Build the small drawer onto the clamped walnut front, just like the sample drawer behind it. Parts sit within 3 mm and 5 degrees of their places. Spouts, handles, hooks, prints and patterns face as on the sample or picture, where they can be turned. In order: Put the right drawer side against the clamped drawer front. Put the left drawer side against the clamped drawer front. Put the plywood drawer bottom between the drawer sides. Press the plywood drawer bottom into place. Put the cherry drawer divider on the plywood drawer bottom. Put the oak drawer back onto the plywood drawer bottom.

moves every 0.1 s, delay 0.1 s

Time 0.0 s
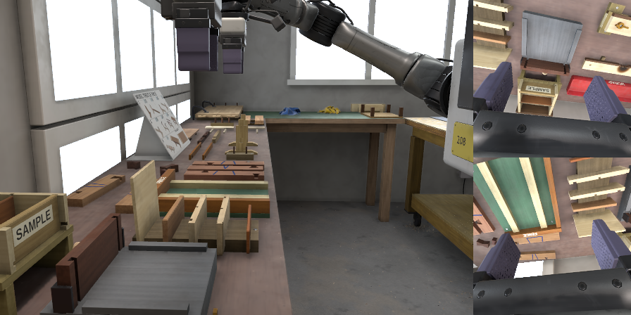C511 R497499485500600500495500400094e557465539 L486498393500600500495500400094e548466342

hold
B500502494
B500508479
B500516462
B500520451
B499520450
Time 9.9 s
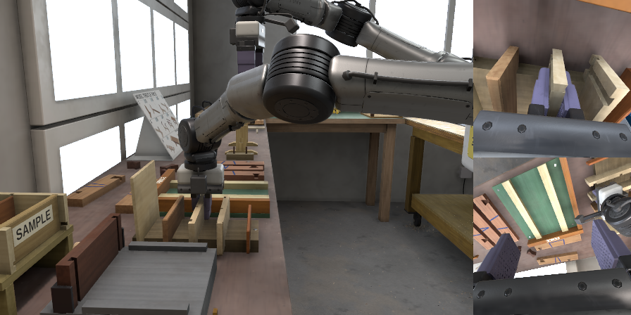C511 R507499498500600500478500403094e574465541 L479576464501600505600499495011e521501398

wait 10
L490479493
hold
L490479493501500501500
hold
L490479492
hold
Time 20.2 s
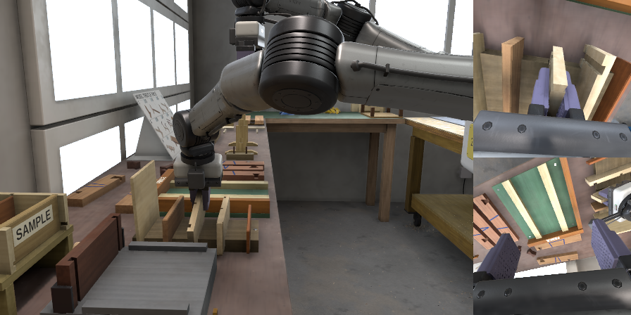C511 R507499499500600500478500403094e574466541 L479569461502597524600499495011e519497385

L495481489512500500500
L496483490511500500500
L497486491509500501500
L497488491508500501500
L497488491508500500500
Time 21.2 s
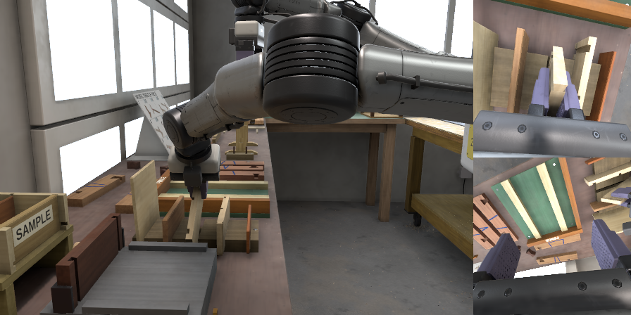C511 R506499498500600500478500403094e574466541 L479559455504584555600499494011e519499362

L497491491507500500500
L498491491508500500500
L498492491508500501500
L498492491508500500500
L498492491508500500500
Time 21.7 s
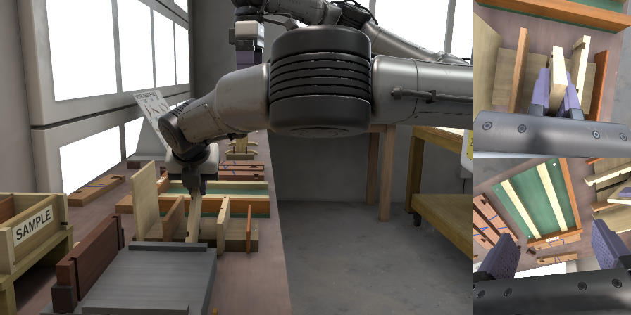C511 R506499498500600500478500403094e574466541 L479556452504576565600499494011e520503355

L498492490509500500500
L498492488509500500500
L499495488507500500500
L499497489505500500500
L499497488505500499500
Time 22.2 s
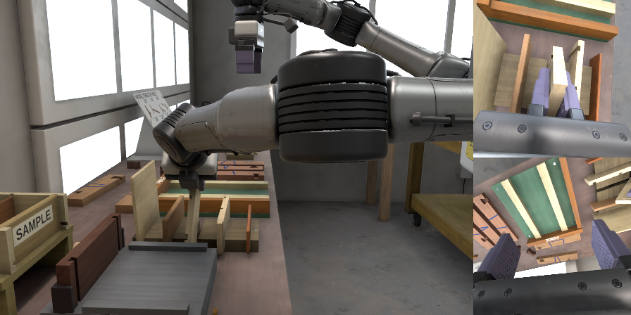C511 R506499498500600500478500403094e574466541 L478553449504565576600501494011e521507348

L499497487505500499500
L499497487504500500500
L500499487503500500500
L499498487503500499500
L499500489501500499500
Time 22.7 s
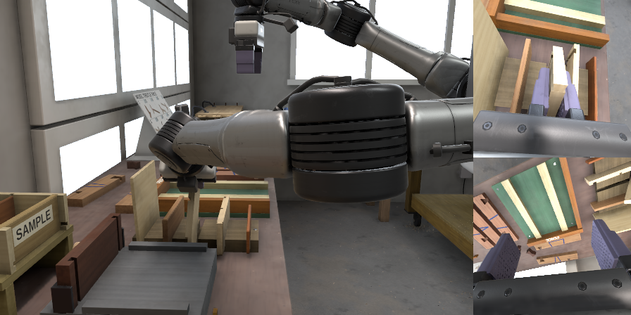C511 R506499498500600500478500403094e574466541 L478550446504554584600501494011e523514341

hold
hold
hold
L500499497498500500500
L500495500500500500500
L500489503
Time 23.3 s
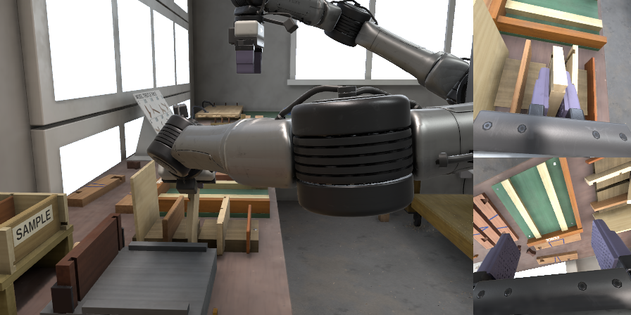C511 R506499498500600500478500403094e574466541 L478550445505551586600500494011e524516339

L500482504
L499472502499499499500e499478500
L498465498497496498500
L494476494495492496500
L491493491493488493500
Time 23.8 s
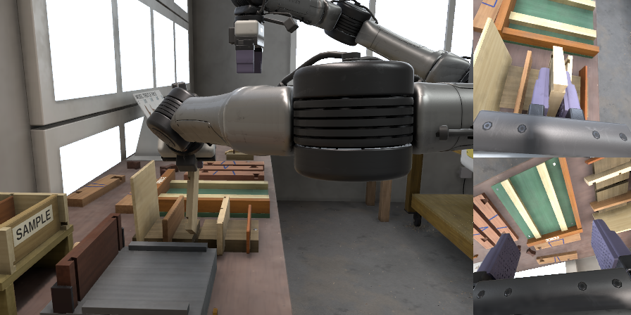C511 R506498498500600500478500403094e574465541 L478538445503553585600499497011e524507340

L491502490492486492500
L491504489491486492500
L490505489491486492500
L490505489491486492500
L491505490491486493500
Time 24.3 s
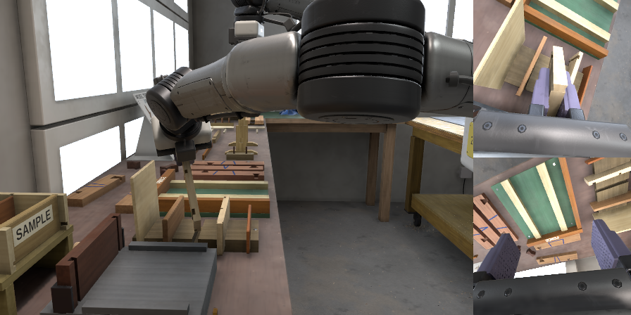C511 R506499498500600500478500403094e574465541 L473538440492565575597486522011e524496340

L491505489491486493500
L491504489491486492500
L491504489491486492500
L491504489491486493500
L492504488491486492500e502481514
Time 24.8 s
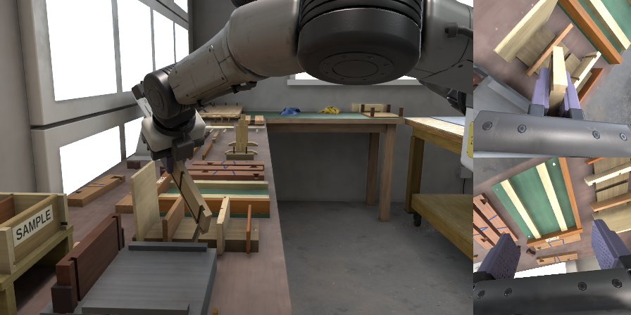C511 R506499498500600500478500403094e574465541 L468540434484578560585479549011e525486344

L492504489491486492500e502483516
L492504489491486492500e501488515
L492504489491486492500e499494512
L492504489491486493500e497500510
L492504488491486493500e496503510
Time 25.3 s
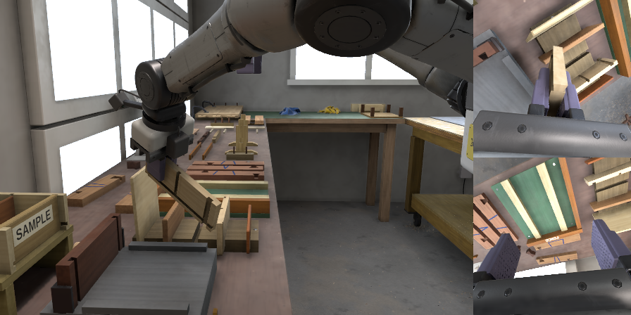C511 R506499498500600500478500402094e574465541 L464543428483589542565478573011e525479352

L493504489491486492500e496505511
L493504489491486492500e496503513
L492504489491486492500e496505513
L493503489491487492500e495507513
L493504488491487492500e496507514
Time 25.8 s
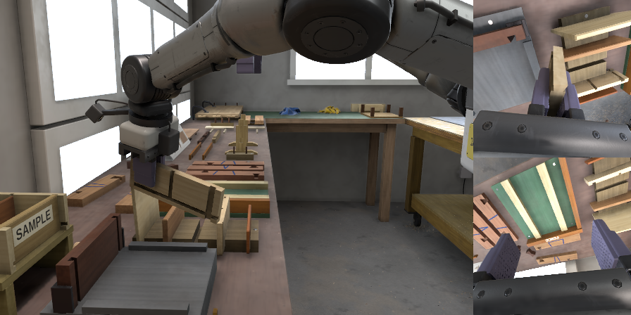C511 R506499498500600500478500403094e574465541 L459545421489597521538485591011e523482359

L493504489491486493500e495509515
L493504489491486493500e495511515
L494503490492487493500e495510516
L494504490493488493500
L496508493495491495500
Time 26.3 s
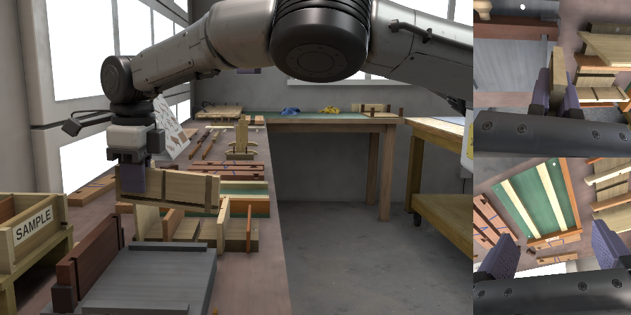C511 R506499498500600500478500403094e574465541 L456547416498600505515495599011e521486365

L498512496497495497500
L499509499
hold
L500500500
L500500500
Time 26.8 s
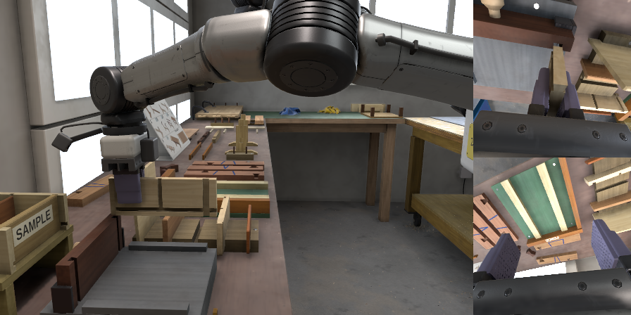C511 R506499498500600500478500403094e574465541 L455551414504600500506500600011e520489369

hold
hold
L500500500
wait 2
L500501500
L500502500499500500500
L501503500
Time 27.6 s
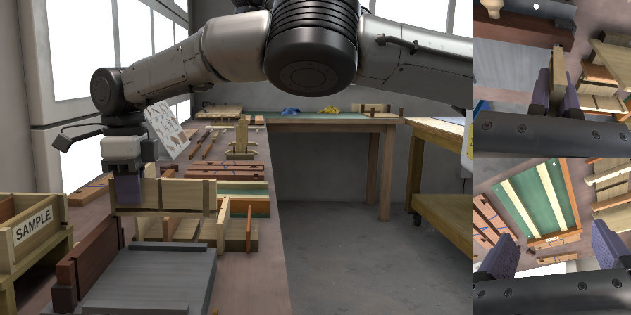C511 R506499498500600500478500403094e574465541 L455552414503600500506500600011e520490369

L501504500
L500506500
L500507500
L500509500
L500512499500500499500
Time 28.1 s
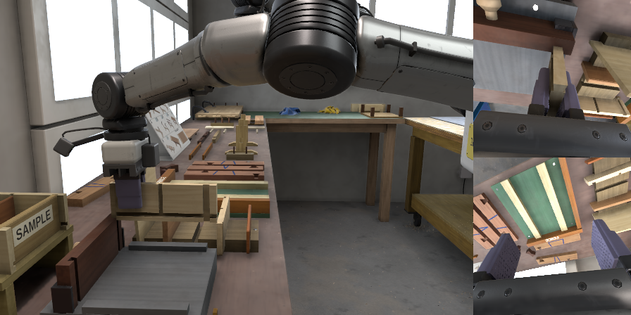C511 R506499498500600500478500403094e574465541 L455554414503600499506500600011e519491369

L500514500
L501514500
L501513499
L500512499500500498500
hold
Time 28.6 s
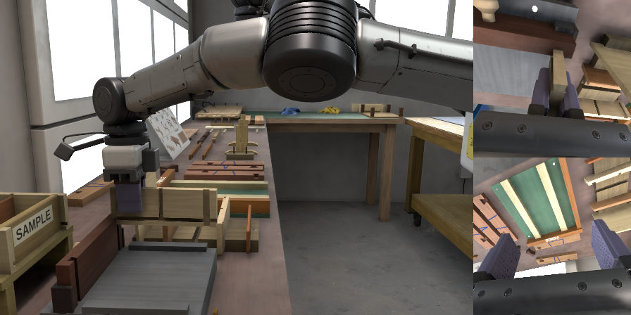C511 R506499498500600500478500403094e574465541 L455555414503600500506500600011e519492369

hold
L501516499
L501522499
L501526499e497520499
L500526499
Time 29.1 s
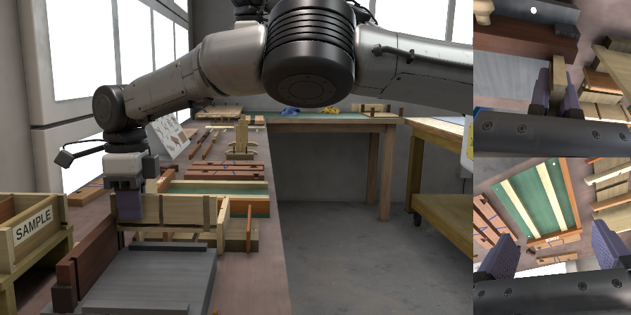C511 R506499498500600500478500403094e574466541 L455560414503600500506500600011e519495369

L500527499
L501526499
L501526499
L500525499
L500521499
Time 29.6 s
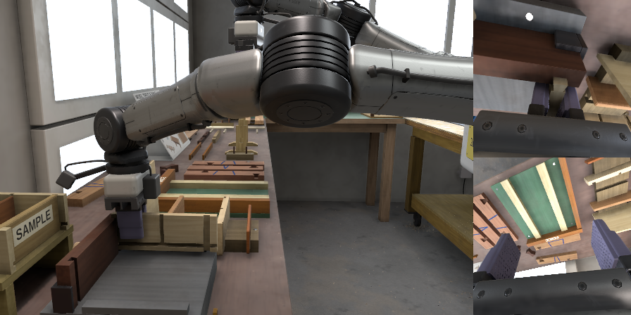C511 R506499498500600500478500403094e574466541 L455567414503600500506500600011e518499369

L500516499
hold
hold
L500508499
L500503499499499500510
L500501499
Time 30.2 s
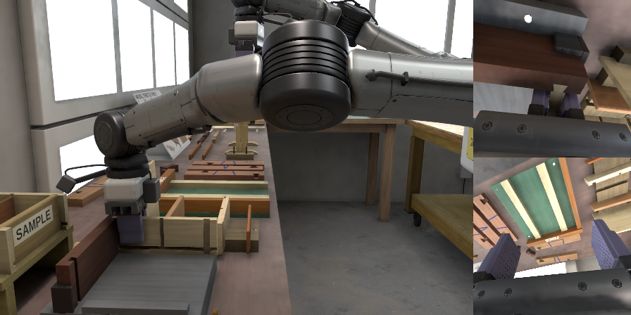C511 R506499498500600500478500403094e574466541 L455568414503600500506500600011e518500369

hold
hold
hold
hold
L500499501500500500505
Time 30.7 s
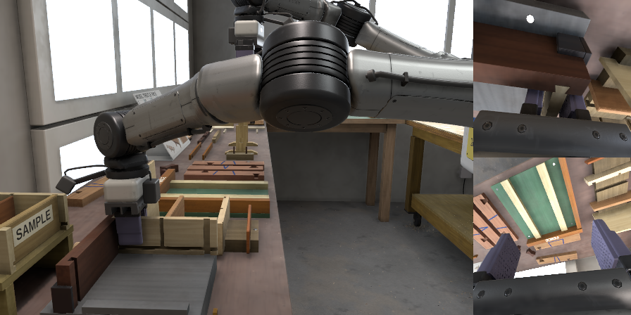C511 R506499498500600500478500403094e574465541 L454568414503600499505501600021e518500369

L500491501
L500479500500501500500
L501466500500502500500
L503460502500504500500
L508470505500510500500
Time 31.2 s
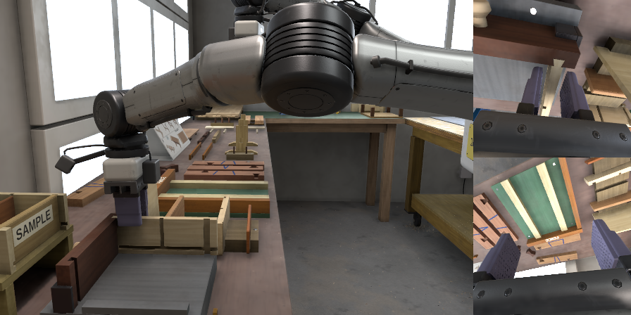C511 R506499498500600500478500403094e574465541 L455555414503600499508501600026e519493368

L513486508500516500500
L516498509500518500500
L515502508501518500500
L514503508501518500500
L515503509500519500500
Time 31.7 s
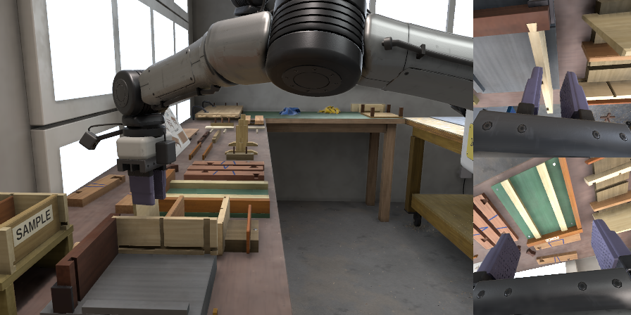C511 R506499498500600500478500403094e574466541 L463553418502600499539500592026e520490364

L515503509500519500500
L515503509500518500500
L515503508501518500500e501496497
L515503508501518500500
L514504508500518500500
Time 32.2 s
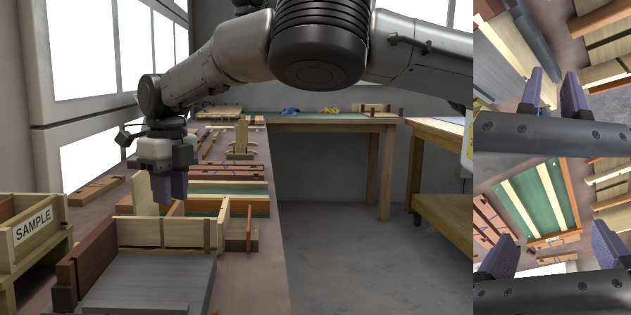C511 R506499498500600500478500403094e574465541 L471554423501600499568500573026e521488362

L515504509500519500500
L515503509500519500500
L515503508500518500500
L515503509501518500500
L515503509501518500500
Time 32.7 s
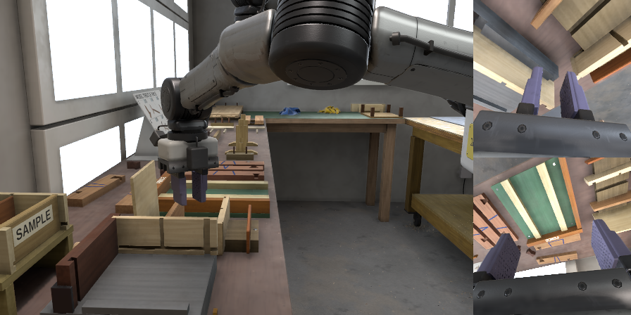C511 R506499498500600500478500403094e574465541 L478556427501600498587500549026e521488362

L515503508500518500500
L515503508500518500500
L515503509500519500500
L514504509500519500500
L515509509501518500500e499501503
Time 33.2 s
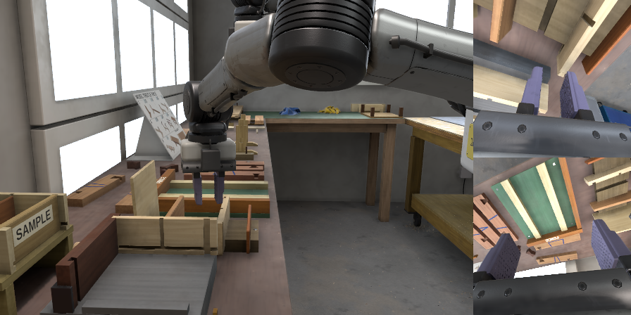C511 R506499498500600500478500403094e574465541 L487557432500600499599500512026e520489362

L514516508501517500500
L509529505500511500500
L504540502500505500500
L501536500
L500524500
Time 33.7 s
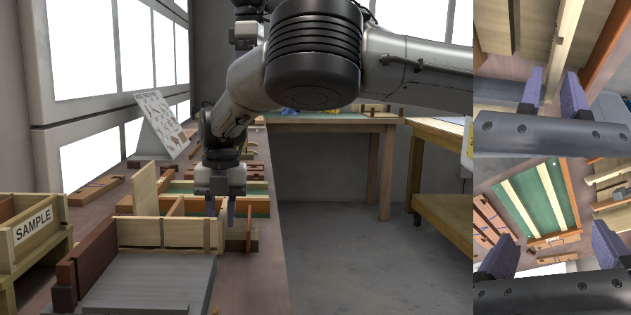C511 R506499498500600500478500403094e574465541 L491573435500600499600500494026e519496364

L500511500500500500500
L500504500
hold
hold
L500499500500500500491
L499499501500500500474
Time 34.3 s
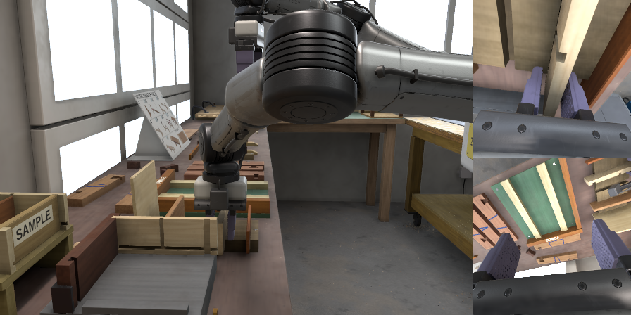C511 R506499498500600500478500403094e574465541 L491576435500600499600500494026e518498365

hold
hold
hold
hold
hold
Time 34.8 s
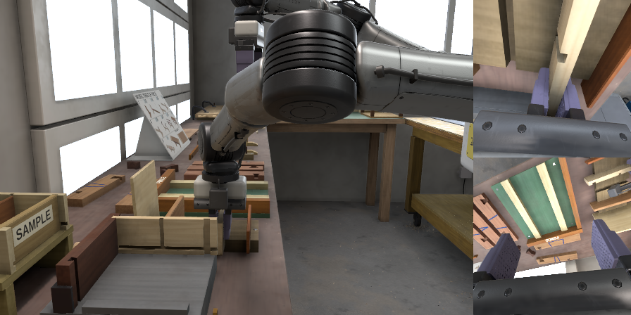C511 R506499498500600500478500403094e574465541 L491576435500600499600500494012e518498365

L500499500
L500494500
L500486500
L500475500
L500467500
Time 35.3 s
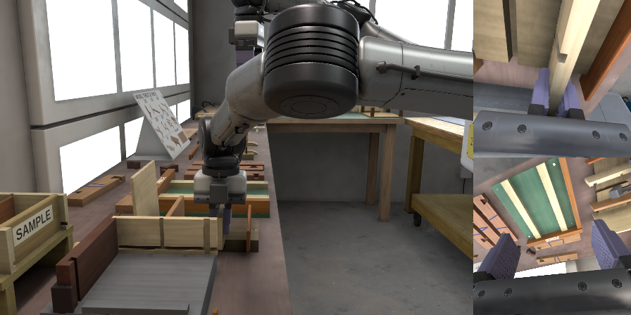C511 R506499498500600500478500403094e574465541 L491572435500600499600500494011e519496365

L500470500
L500478500
L500489500e502492500
Le501496501
hold
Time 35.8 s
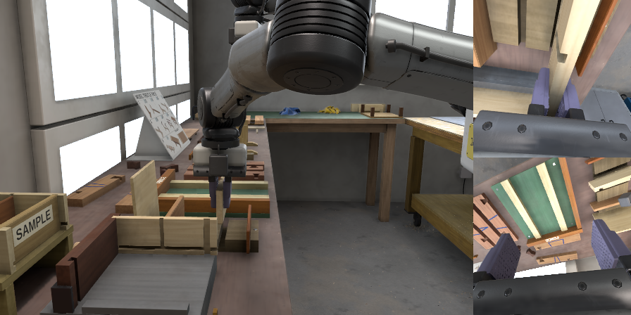C511 R506499498500600500478500403094e574466541 L491560435500600499600500494011e520489363

hold
L499490500
L499480498501501499500
L494475491501506500500
L489478483500512500500
